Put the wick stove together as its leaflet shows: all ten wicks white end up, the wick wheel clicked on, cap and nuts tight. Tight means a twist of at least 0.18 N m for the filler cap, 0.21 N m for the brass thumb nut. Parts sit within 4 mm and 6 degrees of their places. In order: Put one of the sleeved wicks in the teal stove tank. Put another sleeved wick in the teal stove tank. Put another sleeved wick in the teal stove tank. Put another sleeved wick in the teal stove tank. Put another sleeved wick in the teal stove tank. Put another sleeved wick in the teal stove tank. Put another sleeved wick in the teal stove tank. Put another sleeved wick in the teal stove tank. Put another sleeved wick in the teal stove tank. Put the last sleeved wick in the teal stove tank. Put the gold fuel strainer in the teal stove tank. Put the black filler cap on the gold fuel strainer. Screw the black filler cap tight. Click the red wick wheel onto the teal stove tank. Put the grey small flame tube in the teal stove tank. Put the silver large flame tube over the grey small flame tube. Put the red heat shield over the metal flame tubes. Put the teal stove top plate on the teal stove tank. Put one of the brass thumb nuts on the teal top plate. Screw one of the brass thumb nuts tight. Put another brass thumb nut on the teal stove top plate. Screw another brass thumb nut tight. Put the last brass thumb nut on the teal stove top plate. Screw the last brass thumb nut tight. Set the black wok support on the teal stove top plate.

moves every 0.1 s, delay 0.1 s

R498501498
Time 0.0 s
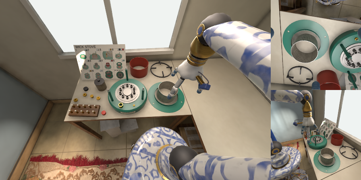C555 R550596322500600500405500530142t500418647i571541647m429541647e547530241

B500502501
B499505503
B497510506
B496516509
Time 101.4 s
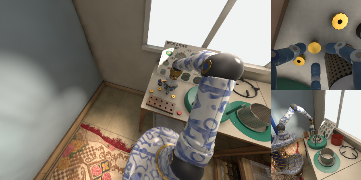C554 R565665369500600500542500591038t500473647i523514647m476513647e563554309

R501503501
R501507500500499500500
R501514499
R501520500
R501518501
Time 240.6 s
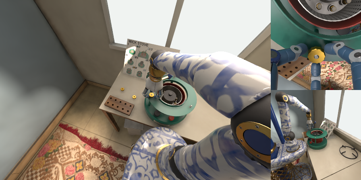C556 R522626328500600500490500400029t500477646i520511647m480512646e541529251

R500500498501503500500t500504500i495497500m504498500
R500500498501510500500t500504500i499500499m504498500
R500499497500524500500t500504500i499500499m499500500
R500500498500537500500t500502499i494498497m503497498
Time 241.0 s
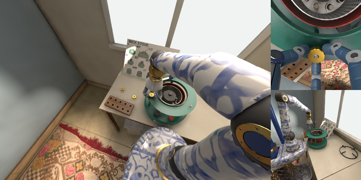C556 R522626328500600501471501404026t500480647i519510647m482512647e541529251

R500500498500547500500t500507497i487494495m509493495
R500500497501553500500t500511494i481491491m516489491
R499499498501554500500t500512494i481491491m517489491
R499499498501554501500m516490491
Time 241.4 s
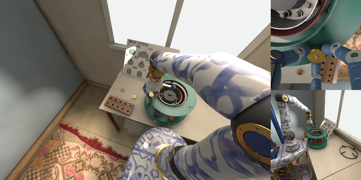C556 R522626328501600501412501453023t500481646i518508646m483510646e541529251

R500499499501554501500i481493491
R500499499500554500500
R499499499500555500500t500511495
R499499499501555500500
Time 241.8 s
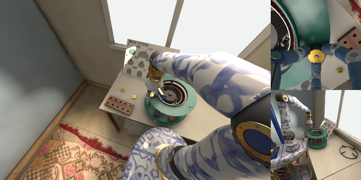C556 R522626328501600500406501534023t500482646i518508646m483510646e541529251

R499499499501554500500
R500499500501554500500
R500499500501554500500
R500499499501554501500i481495491
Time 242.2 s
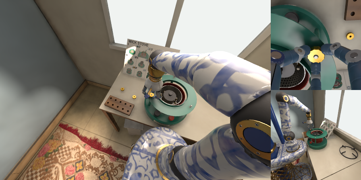C556 R522626328501600499463501593023t500481646i518508646m483510646e541529252

R500499499501554501500
R501498499500555500500
R501498500500554500500
R501499499501554500500
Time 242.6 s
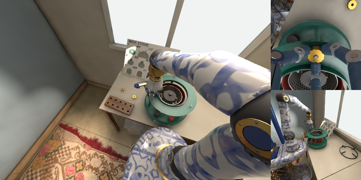C556 R522626328500600498544502590023t500481646i517508646m483509646e541529252

R501499499501555500500
R501498499501555500500t500512494i482495492m516492492
R501498499501554500500
R501499498500541500500
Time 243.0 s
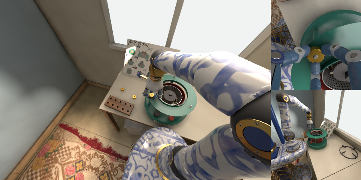C556 R522626328499600499596501527023t500481646i517509646m482509646e541529252

R501499498500520500500
hold
Rm517493491
hold
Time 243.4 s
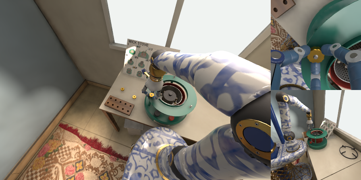C556 R522626328499600499600501509023t500481646i517509646m482509646e541529252

R501498498500498500500t500506497i491497496m509496496
R501498498500496500500t500499500i499500500m500499500
R501497498500488500500i501500500m499500500
R500496498500475500500t500499500i501501500m499501500
